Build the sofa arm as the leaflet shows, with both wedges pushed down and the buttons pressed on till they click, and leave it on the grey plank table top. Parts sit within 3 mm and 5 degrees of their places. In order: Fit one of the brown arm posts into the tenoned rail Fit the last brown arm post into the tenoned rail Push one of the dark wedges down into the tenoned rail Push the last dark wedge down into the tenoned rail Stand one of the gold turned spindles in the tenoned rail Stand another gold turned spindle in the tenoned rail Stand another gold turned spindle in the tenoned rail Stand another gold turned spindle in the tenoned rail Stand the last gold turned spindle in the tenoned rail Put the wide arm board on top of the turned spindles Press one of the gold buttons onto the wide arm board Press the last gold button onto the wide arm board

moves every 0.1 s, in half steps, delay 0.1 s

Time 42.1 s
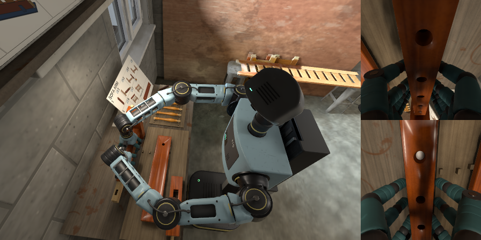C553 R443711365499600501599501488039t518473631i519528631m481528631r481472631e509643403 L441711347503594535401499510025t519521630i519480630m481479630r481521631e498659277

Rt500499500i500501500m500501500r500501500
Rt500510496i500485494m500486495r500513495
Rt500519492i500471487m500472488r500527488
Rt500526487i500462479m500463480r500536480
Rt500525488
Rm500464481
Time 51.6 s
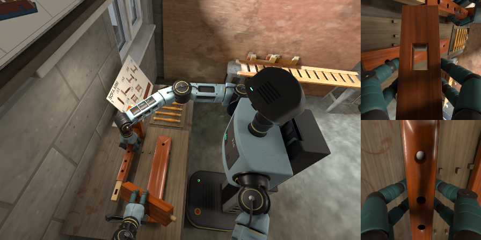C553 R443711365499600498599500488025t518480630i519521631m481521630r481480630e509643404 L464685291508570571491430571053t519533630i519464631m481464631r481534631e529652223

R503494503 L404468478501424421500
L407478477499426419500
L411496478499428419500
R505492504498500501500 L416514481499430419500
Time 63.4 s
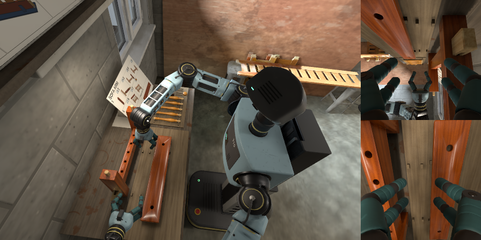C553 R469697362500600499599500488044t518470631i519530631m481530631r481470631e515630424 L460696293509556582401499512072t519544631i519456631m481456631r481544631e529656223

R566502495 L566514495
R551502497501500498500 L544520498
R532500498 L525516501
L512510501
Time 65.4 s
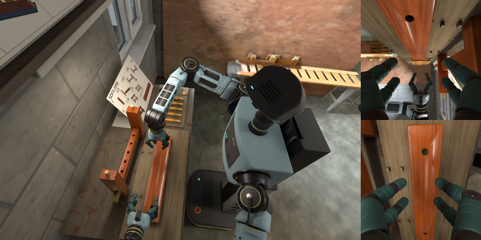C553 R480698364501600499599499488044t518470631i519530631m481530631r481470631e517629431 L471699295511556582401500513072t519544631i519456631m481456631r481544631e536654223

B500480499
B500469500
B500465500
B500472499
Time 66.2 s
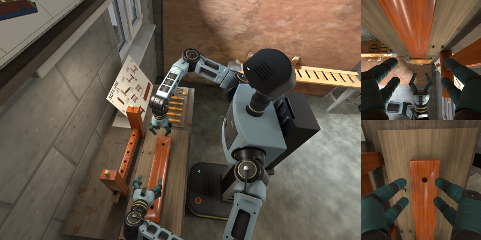C553 R482698381501600499599499488044t518470631i519530631m481530631r481470631e519629449 L473699312511556582401500513072t519544631i519456631m481456631r481544631e538654241

hold
hold
hold
hold
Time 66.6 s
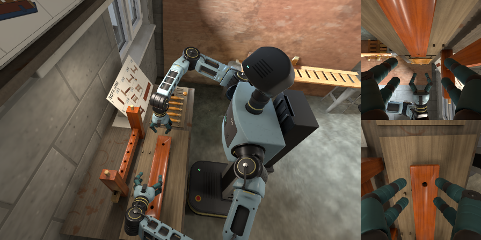C553 R483698386501600498599499487044t518470631i519530631m481530631r481470631e520629451 L474699317511556582401500513072t519544631i519456631m481456631r481544631e538654244

hold
hold
hold
hold
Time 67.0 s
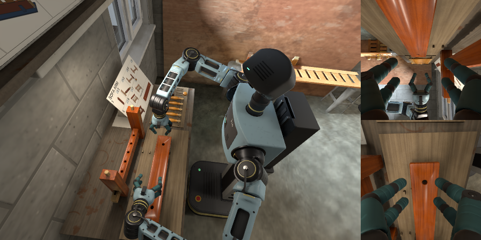C553 R483698385501600499599499488044t518470631i519530631m481530631r481470631e520629451 L473699316511556582401500513072t519544631i519456631m481456631r481544631e538654243

L502498501
hold
hold
hold
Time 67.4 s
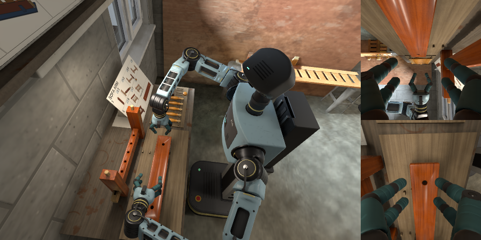C553 R483698385501600499599499488044t518470631i519530631m481530631r481470631e520629451 L473699316511556582401500513072t519544631i519456631m481456631r481544631e538654243

hold
E488500
E461501
E427502
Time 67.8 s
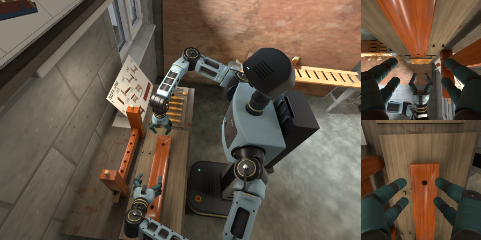C553 R483698385501600499599499488044t518470631i519530631m481530631r481470631e520629451 L473699316511556582401500513072t519544631i519456631m481456631r481544631e538654243

E400503
E390503
E401503
E431502
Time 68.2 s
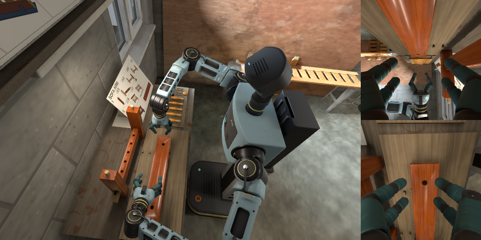C553 R483698385501600499599499488044t518470631i519530631m481530631r481470631e520629451 L473699316511556582401500513072t519544631i519456631m481456631r481544631e538654243

hold
hold
hold
hold
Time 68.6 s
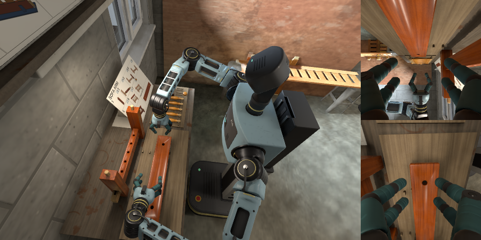C553 R483698385501600499599499488044t518470631i519530631m481530631r481470631e520629451 L473699316511556582401500513072t519544631i519456631m481456631r481544631e538654243

hold
hold
R502496518502504499500t500502500i500497500m500498500r500502500
R503496537503508497500t500506500i500495500m500496500r500504500
R501498563507514495500t500507499i500489498m500489498r500511498
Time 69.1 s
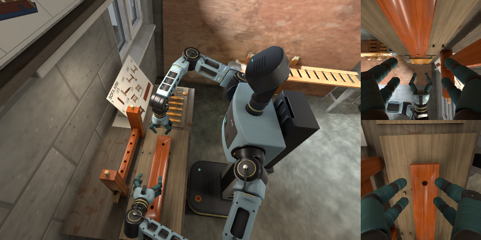C553 R483697387502600500599498486039t518472631i519528631m481528631r481472631e521629452 L473699316511556582401500513072t519544631i519456631m481456631r481544631e538654243

R500502585508516493500t500504500i500495500m500496500r500504500
R497506607510518492500t500504500i500495500m500496500r500504500
R496510622510520492500t500503501i500497501m500497501r500503501
R494514634512520492500t500501500i500498500m500498500r500502500
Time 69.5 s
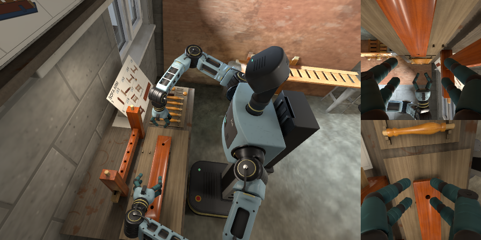C553 R482698402506600504597495476027t518478631i519521631m481522631r481478631e525629460 L473699316511556582401500513072t519544631i519456631m481456631r481544631e538654243

R493518638513520493500t500511497i500483494m500483495r500517495
R492518641513520493500t500501500i500499500m500499500r500501500
R492520641513520493500t500507498i500489497m500490497r500510497
R492518639513520493500t500496501i500507502m500506502r500494502e533504535
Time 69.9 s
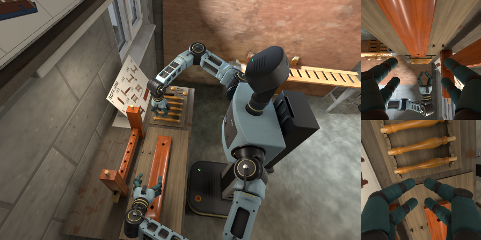C553 R480701424510599509594493465014t518483630i519513629m481515629r481485629e532631469 L473699316511556582401500513072t519544631i519456631m481456631r481544631e538654243

R492518641513520493500t500497501
R493518638515520495500
R493518638515520495500i500504501
R493520638515520495500
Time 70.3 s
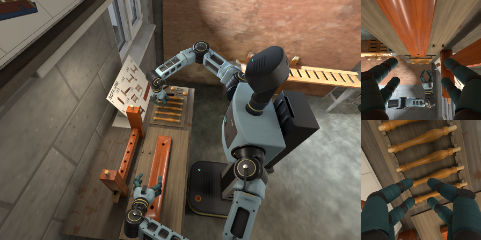C553 R479704444515598513589493456022t518480631i519518630m481519631r481481631e536632473 L473699316511556582401500513072t519544631i519456631m481456631r481544631e538654243

R492518641513518495500
R492520641513518495500
R492520639516518497500
R490522635516518497500
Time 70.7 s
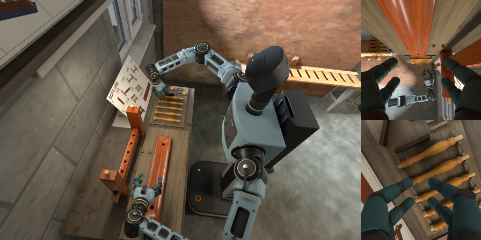C553 R477707469520596518583493445023t518480631i519519631m481519631r481481631e539635476 L473699316511556582401500513072t519544631i519456631m481456631r481544631e538654243

R491524630516518497500
R494524621516516497500
R495524608515516499500
R498524590515514499500
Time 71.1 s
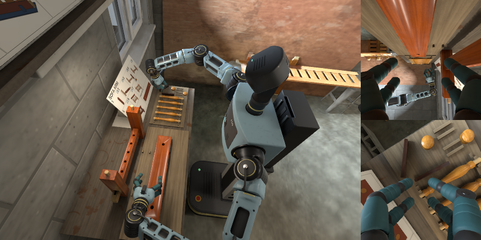C553 R476711489525594523577496436023t518480631i519519631m481519631r481481631e537639474 L473699316511556582401500513072t519544631i519456631m481456631r481544631e538654243

R499524575513512500500
R500524555511510500500
R501522538508508499500
R498516520
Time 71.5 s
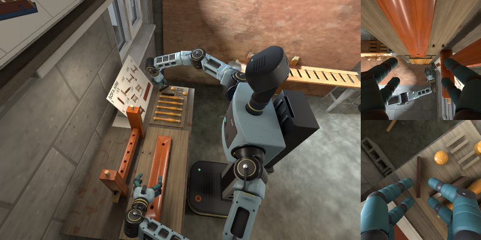C553 R476715499527593526573498432023t518480631i519519631m481519631r481481631e534642472 L473699316511556582401500513072t519544631i519456631m481456631r481544631e538654243

R501508508504502501500
R501502502
hold
hold
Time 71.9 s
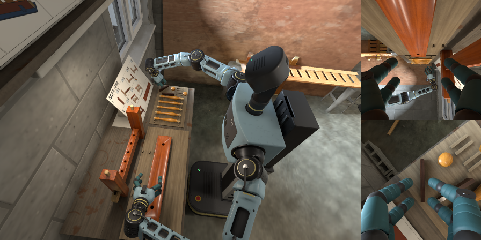C553 R475716501527592528572500431023t518480631i519519631m481519631r481481631e533643471 L473699316511556582401500513072t519544631i519456631m481456631r481544631e538654243

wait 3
R503498497
hold
hold
R502500499
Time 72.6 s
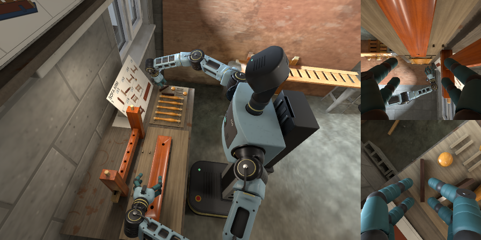C553 R475717500527592528572500431023t518480631i519519631m481519631r481481631e533643471 L473699316511556582401500513072t519544631i519456631m481456631r481544631e538654243

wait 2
R504510499
R506520498
R506530498
R504534499
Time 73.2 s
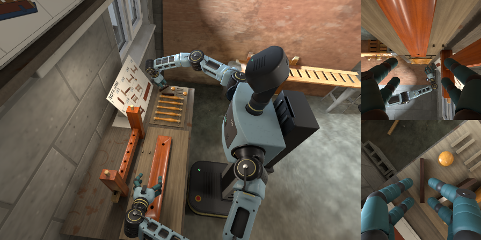C553 R476719500527592528572500431023t518480631i519519631m481519631r481481631e533644471 L473699316511556582401500513072t519544631i519456631m481456631r481544631e538654243

R504532499
R504526499
hold
hold
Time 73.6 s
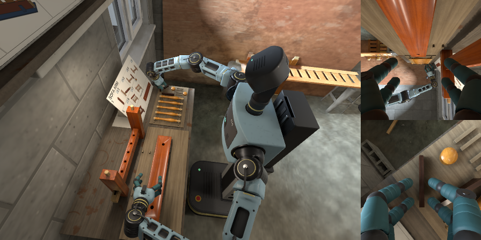C553 R476724500527592528572500431023t518480631i519519631m481519631r481481631e532647470 L473699316511556582401500513072t519544631i519456631m481456631r481544631e538654243

R502502499
hold
hold
hold
Rt500505500i500496500m500496500r500504500
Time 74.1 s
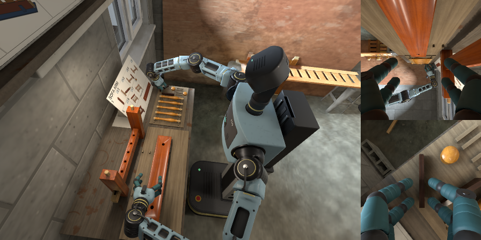C553 R476724500527592528572500431023t518480631i519519631m481519631r481481631e532647470 L473699316511556582401500513072t519544631i519456631m481456631r481544631e538654243

hold
Rt500505500i500496500m500496500r500504500
Rt500505500i500496500m500496500r500504500
Rt500505500i500496500m500496500r500504500
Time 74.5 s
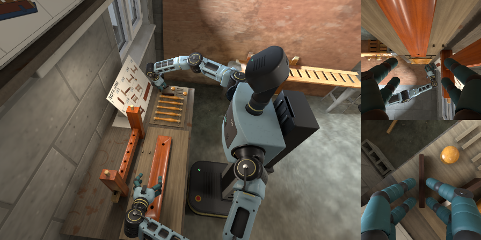C553 R476724500527592528572500431013t518486631i519515631m481515631r481485631e532647470 L473699316511556582401500513072t519544631i519456631m481456631r481544631e538654243

Rt500505500i500496500m500496500r500504500
Rt500505500i500496500m500496500r500504500
Rt500505500i500496500m500496500r500504500
Rt500505500i500496500m500501500r500499500
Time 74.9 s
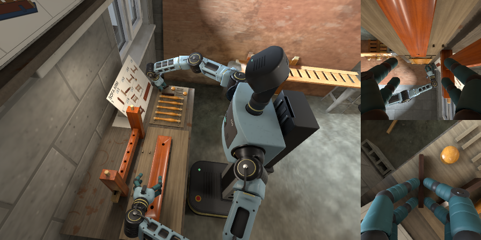C553 R476724500527592528572500431003t518492631i519511631m481512631r481488631e532647470 L473699316511556582401500513072t519544631i519456631m481456631r481544631e538654243

Ri500496500m500501500r500499500
R504490499i500495500
R504474499i500499500m500498500r500501500
R502450495496500501500t500506497i500491496m500490496r500510496e505468509
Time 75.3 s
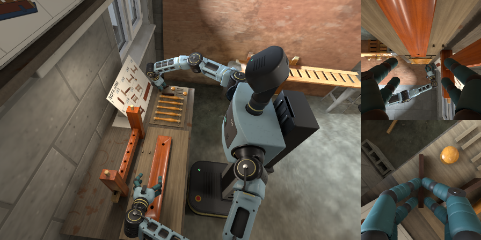C553 R476723500527592528572500431000t518495631i519508632m481512631r481488631e532646470 L473699316511556582401500513072t519544631i519456631m481456631r481544631e538654243

R502426487492498501500t500514493i500481490m500480491r500520491
R497418467479494501500t500520488i500472482m500471483r500529483
R491422439463490503500t500520488i500471481m500471482r500529482
R485436416451486505500m500471482r500529482
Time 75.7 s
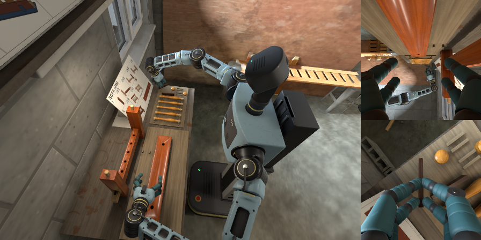C553 R475712496525595520574495433000t518497630i519507631m481509630r481490630e534640472 L473699316511556582401500513072t519544631i519456631m481456631r481544631e538654243

R478452402441484508500i500471481
R475466394438482511500
R472474391437482514500
R472478389438482517500
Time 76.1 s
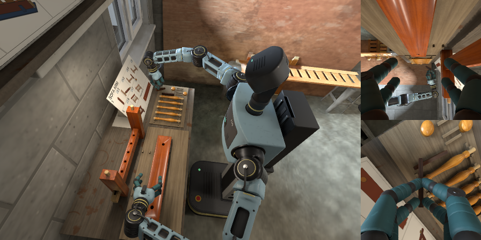C553 R471705479520598492580479445000t518497630i519507631m481509630r481491630e535639473 L473699316511556582401500513072t519544631i519456631m481456631r481544631e538654243

R470480392439482519500
R469478394440482521500
R468476397438484524500
R466470397440484528500
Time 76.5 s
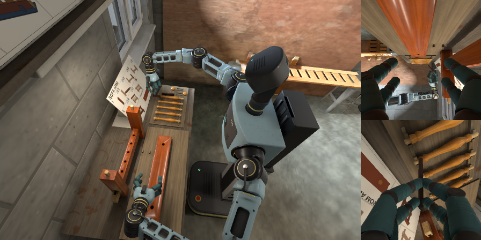C553 R466702463513593466587473459000t518497630i519507631m481509630r481491630e535641473 L473699316511556582401500513072t519544631i519456631m481456631r481544631e538654243

R465466400440486529500
R463460401441486531500
R463458401442488533500
R463454401442490535500
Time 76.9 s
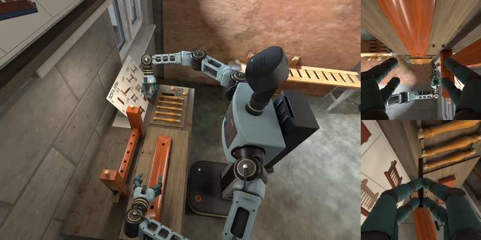C553 R460697447504579439594476475000t518497630i519507631m481509630r481491630e534644472 L473699316511556582401500513072t519544631i519456631m481456631r481544631e538654243

R463452401444492534500
R464454404448494533500
R467460408454496531500
R471468413459498529500
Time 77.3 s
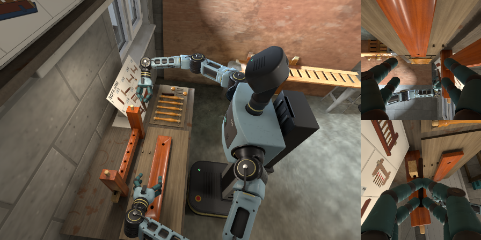C553 R454689430495558419598488486000t518497630i519507631m481509630r481491630e533649471 L473699316511556582401500513072t519544631i519456631m481456631r481544631e538654243

R477476421468500524500e493522487
R481486435475500519500e488516485
R488494449483500512500
R494500464490500508500
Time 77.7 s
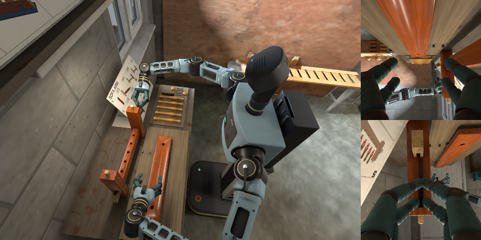C553 R450685418490542410599498488000t518497630i519507631m481509630r481491630e532652469 L473699316511556582401500513072t519544631i519456631m481456631r481544631e538654243

R497500480
hold
hold
hold
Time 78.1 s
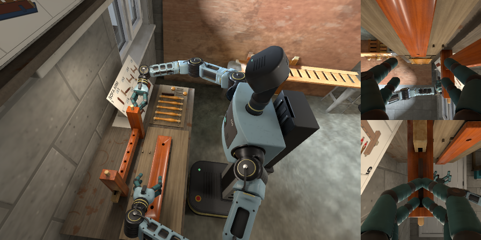C553 R449685414489540409599500488000t518497630i519507631m481509630r481491630e531653468 L473699316511556582401500513072t519544631i519456631m481456631r481544631e538654243

R504500499
R503502497502500499500
R502504493506500498500
R500506489508498499500
R500506487510498499500
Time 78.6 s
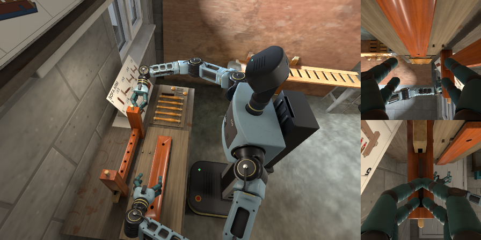C553 R448686413489542410599500488000t518497630i519507631m481509630r481491630e531653467 L473699316511556582401500513072t519544631i519456631m481456631r481544631e538654243

R500506487510498499500
R500506489512498498500
R499508492510498499500
R499510492508498499500
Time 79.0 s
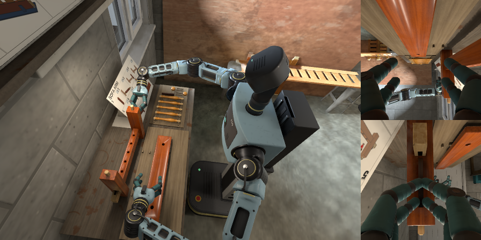C553 R448687412491547412599499489000t518497630i519507631m481509630r481491630e529652466 L473699316511556582401500513072t519544631i519456631m481456631r481544631e538654243

R500512494506498498500
R502512495
R504512499
R504514501
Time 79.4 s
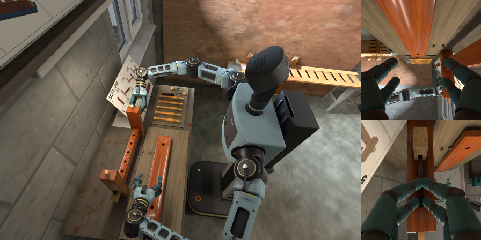C553 R448689411492549413600499490000t518497630i519507631m481509630r481491630e528652465 L473699316511556582401500513072t519544631i519456631m481456631r481544631e538654243

R503514501
R502514499
R502514499
R502514499
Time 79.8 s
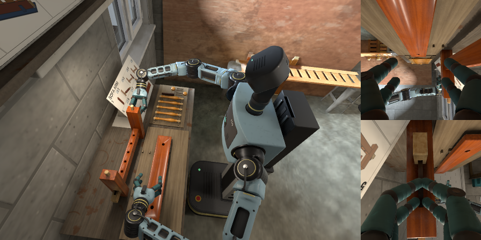C553 R448691411492549413600499490000t518497630i519507631m481509630r481491630e528653465 L473699316511556582401500513072t519544631i519456631m481456631r481544631e538654243

R504514501
R504514501503500501500
R503512501504500501500
R503512501508500499500
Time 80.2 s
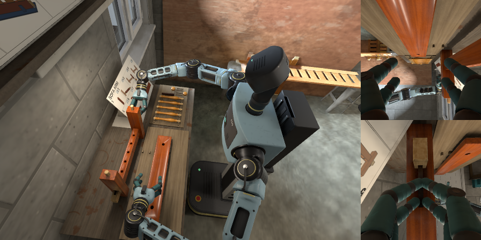C553 R448694411492550414600499490000t518497630i519507631m481509630r481491630e528654464 L473699316511556582401500513072t519544631i519456631m481456631r481544631e538654243

R502510499510500499500
R502508499515500499500
R503506501515500499500
R503502501515500499500
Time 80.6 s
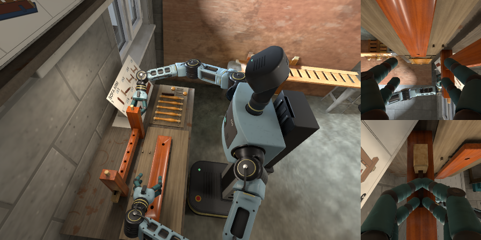C553 R448696411493556417600499490000t518497630i519507631m481509630r481491630e528653464 L473699316511556582401500513072t519544631i519456631m481456631r481544631e538654243

R503500501515500499500
R504500501516500497500
R504500501516500497500
R503500501516500498500
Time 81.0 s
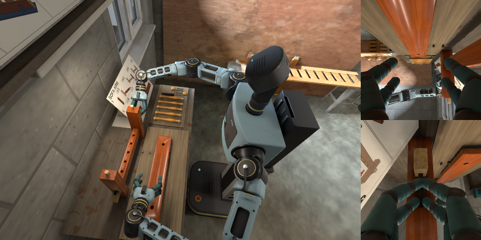C553 R448696411493561421600498490000t518497630i519507631m481509630r481491630e527651464 L473699316511556582401500513072t519544631i519456631m481456631r481544631e538654243

R503502501516500498500
R503500501516500498500
R503500501516500498500
R503500501516500498500
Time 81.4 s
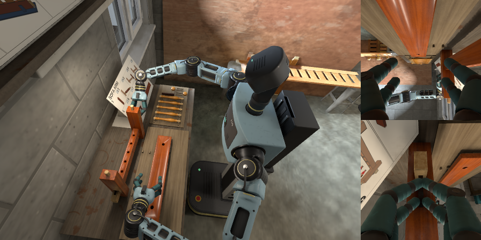C553 R448697411494568427599498490000t518497630i519507631m481509630r481491630e527649464 L473699316511556582401500513072t519544631i519456631m481456631r481544631e538654243

R503500501515500499500
R503500501514500497500
R503502501516500497500
R503500501516500497500
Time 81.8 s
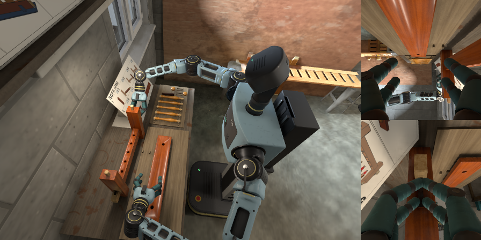C553 R448697411495575434599498490000t518497630i519507631m481509630r481491630e526646463 L473699316511556582401500513072t519544631i519456631m481456631r481544631e538654243

R503500501516500498500
R504500501516500498500
R503502501516500498500
R503502501516500498500
